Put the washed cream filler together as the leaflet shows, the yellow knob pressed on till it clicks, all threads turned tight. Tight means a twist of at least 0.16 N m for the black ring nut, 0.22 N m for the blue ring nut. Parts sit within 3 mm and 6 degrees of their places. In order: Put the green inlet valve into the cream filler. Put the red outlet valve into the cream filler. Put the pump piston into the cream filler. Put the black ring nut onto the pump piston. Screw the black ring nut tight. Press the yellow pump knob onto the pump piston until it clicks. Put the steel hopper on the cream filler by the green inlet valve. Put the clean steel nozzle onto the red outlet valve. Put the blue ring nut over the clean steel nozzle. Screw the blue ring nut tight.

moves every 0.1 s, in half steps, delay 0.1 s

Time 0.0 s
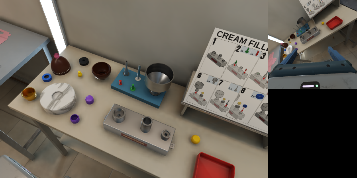C554 R497605236525562574570541441110e447535266

hold
R501500501
R510504507499498499500
R526512518496496496500
R544520532494492492500e497500503
R559526548492490488500e495500503
R570530566491488484500e495500509
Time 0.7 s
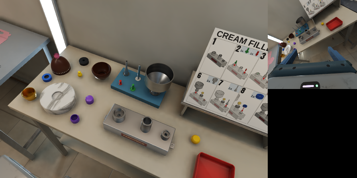C554 R504609241525564573574536443110e447535267

R581534586489488482500e496502513
R585536609490488481500e495502514
R582536630492488479500e491502516
R572536653493488478500e488500516
R558534672493488478500e485500516
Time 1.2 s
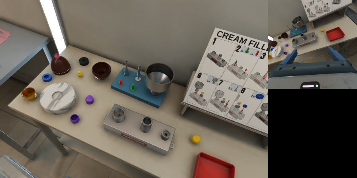C554 R527618272527565571586517451110e446536270

R536532685496490480500e482500517
R512530691498492482500e480500514
R485526691499494486500e477498511
R459524684499494489500e476498508
R438524670498494493500e475498507
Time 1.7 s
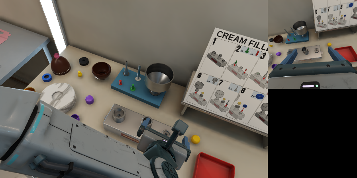C554 R530626321530563571591503458110e441536275

R423524651497496495500e476500506
R414520632497496497500e478498504
R410520610497496500500e480498504
R415518585497498500500e482500502
R424516564496498502500e485500502
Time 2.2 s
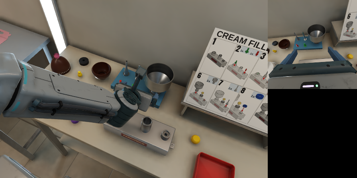C554 R511631352529565571592500461110e436536276

R439510544496498502500e489498501
R459506528497498500500
R480504514
hold
hold
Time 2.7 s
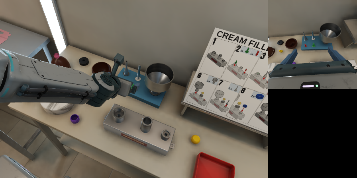C554 R499633361528566569593500462110e434536277

hold
hold
R503508505500500500496
R506520514500500500481
R513540528500498500500
R519558539500498500478
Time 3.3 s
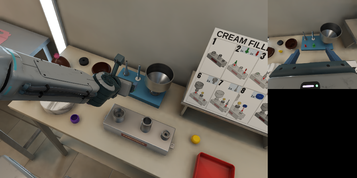C554 R500636363528566569593500463091e434538284

R527572548500496500500
R528576552500496500480
R526576552500496500500
R523572550501498501490
R519562541501498501500
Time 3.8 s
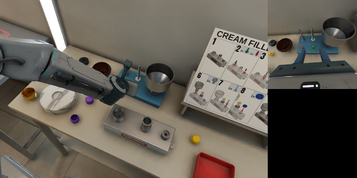C554 R507655376525567570594500466038e439553309

R514550532
R508534521501498499500
R506520514
R503510505
R500502503500500500497
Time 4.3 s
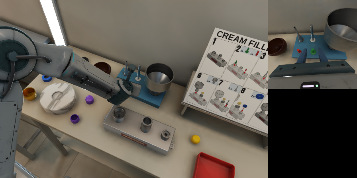C554 R510665383524566571594500467038e442561317

hold
R500498500
hold
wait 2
R500510506
R503520511
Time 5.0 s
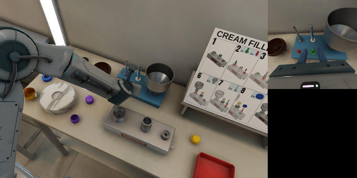C554 R510666383525566571594500467035e442562317

R507530517500502500500
R507532519
R505528518
R503518511
R502508504
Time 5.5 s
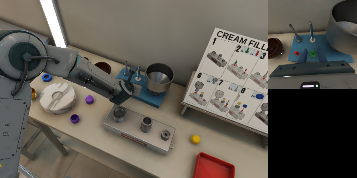C554 R512673387525566570594500466035e443568322

R501502501
hold
R500500500499500499465
hold
R500498500500500500500
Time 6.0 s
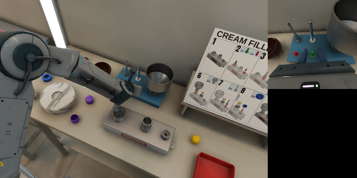C554 R512673388525567570594500466018e443568323

hold
hold
hold
R500486500
R500468497e492480485
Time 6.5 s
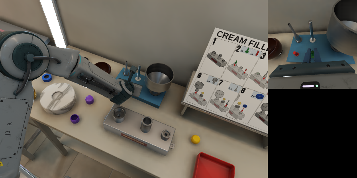C554 R512673388525567570594500466010e443568322

R492446488
R480430474500498500500
R468424452
R457430432500496500500
R445442418
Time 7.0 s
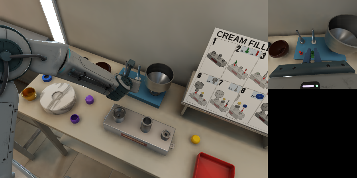C554 R507657381525566571594500467010e438552308

R441454413499496501500
R440466408499496501500
R441476407499496501500
R444490415
R454502429499498499500
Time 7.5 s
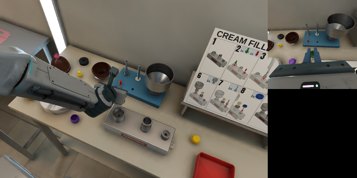C554 R491647358522566571595500470010e433538283

R468512452
R483512471500498500500
R492508488
hold
hold
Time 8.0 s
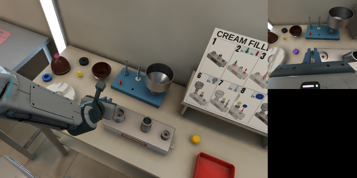C554 R485649348522566572596500471010e432537279

hold
R515500495
R531500490
R546504485499500501500
R553508483e519514533
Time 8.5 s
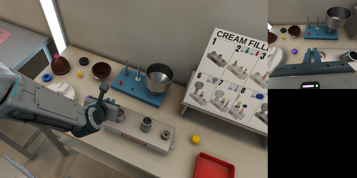C554 R491649346522567571596500471010e434537281

R542524486e515522549
R524536494
R510536498
R504528498
R500522497
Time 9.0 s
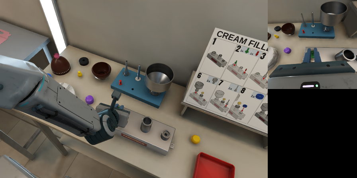C554 R497657344521567571596500471010e438543293

R500520500
R500518500
R500516500
R500510500
hold
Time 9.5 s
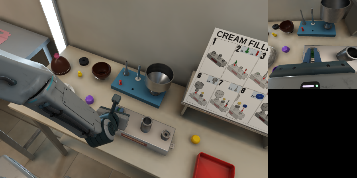C554 R497661345521567571596500471010e439546298

hold
hold
R500502500
R500506500
hold
hold
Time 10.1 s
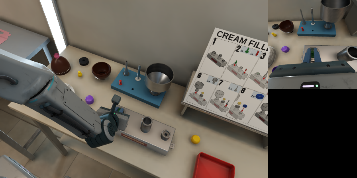C554 R497661344522567571596500471010e439547299

R500502500
R500500500500500500525
hold
hold
hold
R501498499
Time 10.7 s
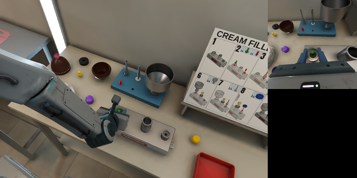C554 R497661344522567571596500471035e439546299

R498488493
R496474486
R491456486
R487446499
R485448532499498501500
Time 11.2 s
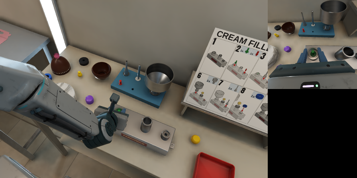C554 R495653343522566572596500471035e437540287

R487460566
R489486593500496500500
R494512605
R497534608500496500500
R500546605500496500500e491556600
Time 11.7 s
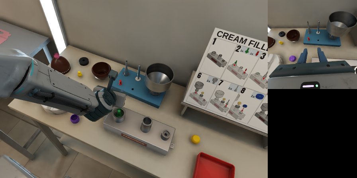C554 R493651366519567572597500474035e434544295

R503554599501496499500
R504560592501496499500
R507558576
R507552558
R505538539
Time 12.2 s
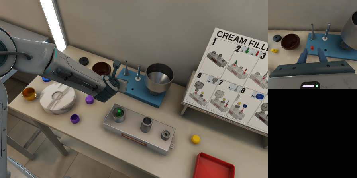C554 R495667389518567572597500477035e434560316

R504526522
R503512508501498501500
hold
R500498500500500500500
hold
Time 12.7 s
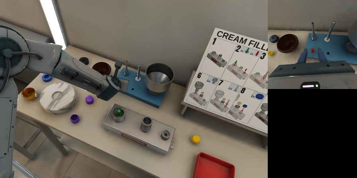C554 R495669391517567572597500477035e435563319

R500500500
hold
hold
R502508507
R504518514501500499500
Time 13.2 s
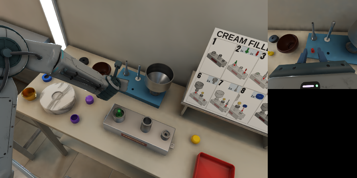C554 R495670392517567573597500477035e435564320

R505528518
R504530520
R504526517
R503518511
R502508504
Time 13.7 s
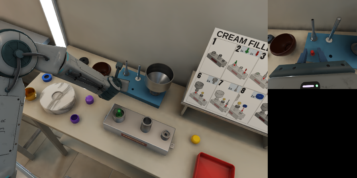C554 R496677396517566573597500477035e436570325

R500502503
hold
R500500500500500500465
hold
hold
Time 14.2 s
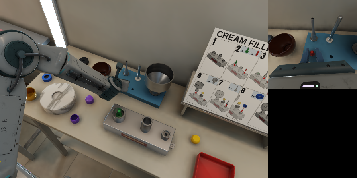C554 R496677396517566573597500477011e436571325

hold
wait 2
R500486500
R501472499
R507452490500504500500
R514440478500508500500
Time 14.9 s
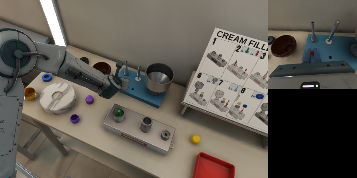C554 R497670395519566573597500475011e436566322

R530436457500512500500e499450456
R548442438500516500500
R560450427500520500500
R565458421500522500500
R569466420500524500500
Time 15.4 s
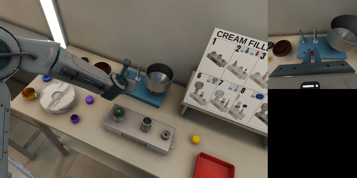C554 R511656377531566569591500460011e438554310

R571470418500524500500
R571476418499524501500
R570480415500524500500
R569486414500524500500
R566490411499524499500e513494485
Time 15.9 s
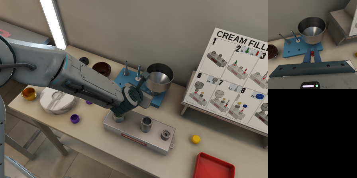C554 R527651356543566561582500442011e443549301

R559498410499522499500
R552506412500520500500
R541514421500516500500
R532518435500512500500
R519516458500508500500
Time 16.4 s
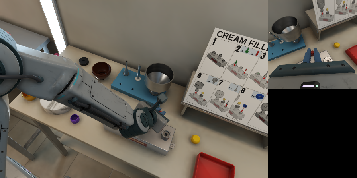C554 R539653335553566554571500430011e448549300

R513512477
R507508490
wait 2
R500498500
R501498499
R505500488
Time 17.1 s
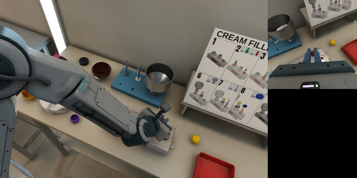C554 R541654332553566553570500429011e450550301

R512500478
R519502466
R522504461
R517512467
R509520481
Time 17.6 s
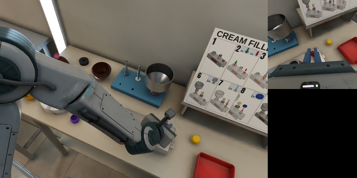C554 R545655324554566553570500429011e455551300

R504522493
R501520499
R500518500
R500518500
R500516500
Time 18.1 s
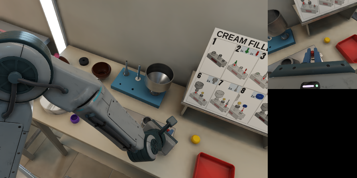C554 R545661323553566553570500429011e458555304

R500514500
hold
R500502500
R500500500
hold
hold
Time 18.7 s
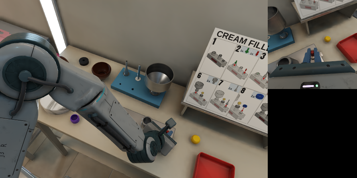C554 R545663323553566553570500429011e459556305

R500504500
R500506500
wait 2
R500502500
R500498500499500501525
hold
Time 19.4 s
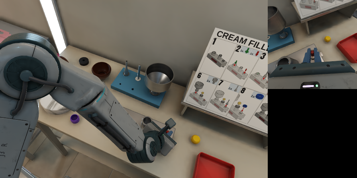C554 R545663323553567552570500429028e459556305

hold
hold
R499498499
R494488495
R488474489
R478452491e464462465
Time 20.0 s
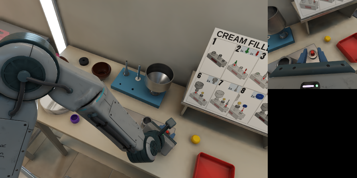C554 R545661322553567552570500429036e457554303

R469438499501500499500e449450452
R461432529
R458438559501500499500
R455450583501500499500
R454464593501500499500
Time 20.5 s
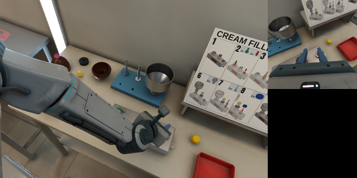C554 R536646329554565553570500429036e442543291

R453476597503500497500
R454482599
R453490600503500497500
R456494600503500497500
R457498601503500497500
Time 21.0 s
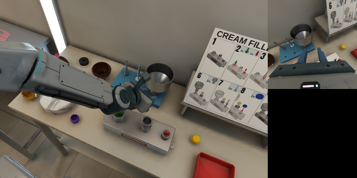C554 R523640358556563554570500429036e431545297

R459502603503500497500e453536555
R463506604503500497500e454544561
R467512605503500497500e460550563
R476518605503500497500e474554562
R487526601503500497500
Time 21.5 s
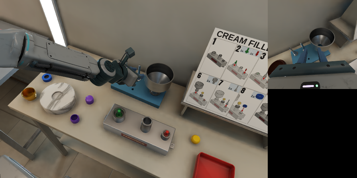C554 R514642383557561555570500428036e421556312

R499532585
R511534563503500500500
R513528539e502542540
R511522521501500499500e496532529
hold
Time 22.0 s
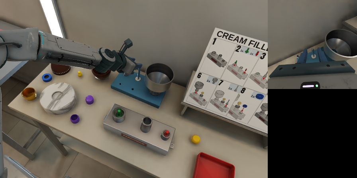C554 R516650401558559556570500428036e423567323

R503504500
hold
hold
R507508504
R513518509500498500500
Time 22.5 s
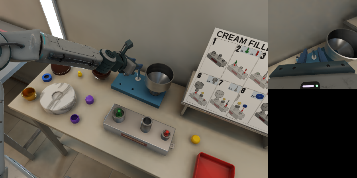C554 R516651402558559556570500428036e423568324

R519528515
R518532516
R515528513
R509518511
R506508505
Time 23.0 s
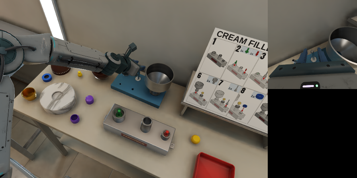C554 R520658405557559557570499429036e426575329

hold
hold
R500500500501500501464
hold
R501500499500500500500
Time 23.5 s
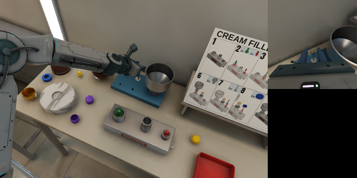C554 R521659406557559557570500429011e427575329

hold
hold
hold
R500486500
R499472499
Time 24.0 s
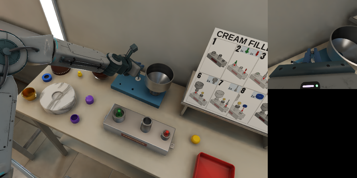C554 R521658406557559557570500429011e427575329

R498454496
R497444489
R493432469500498500500
R487426445500496500500
R485430424500494500500
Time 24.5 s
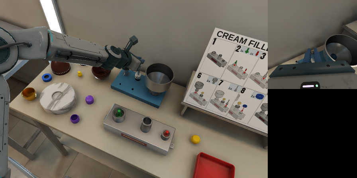C554 R519643399557559558571500430011e428561318

R484438416500494500500
R488448409500496500500
R489454404500494500500
R492460401500494500500
R496464400500494500500
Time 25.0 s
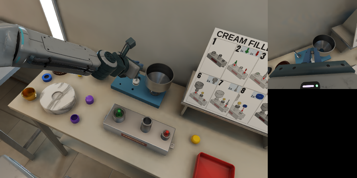C554 R515629375554559561575500434011e424545297

R499468397500494500500
R500470398500494500500
R500474395500496500500
R499480400500496500500
R497494411499496501500
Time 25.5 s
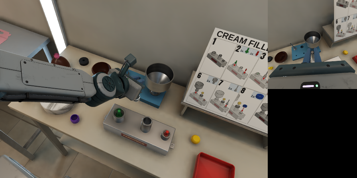C554 R514622348551558563578500437011e428534270

R498504428499496501500
R497510452
R496512472
R498506487
hold
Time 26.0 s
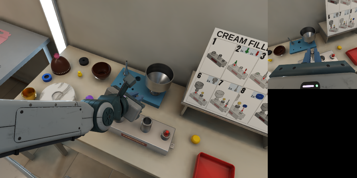C554 R513624336550559564579500438011e435532254

hold
hold
R517498496
R532498491501500499500
R546500488
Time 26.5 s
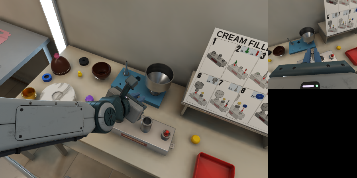C554 R516624335550559564579500439011e432532259

R557502484
R549508485
R529514491
R512516495
R505520497
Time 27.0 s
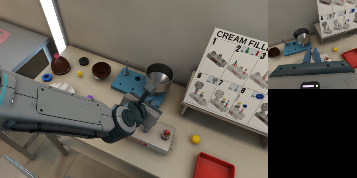C554 R526626332550559564579500439011e432535275

R501530499
R500542500
R499564499
R502578504
R506564505
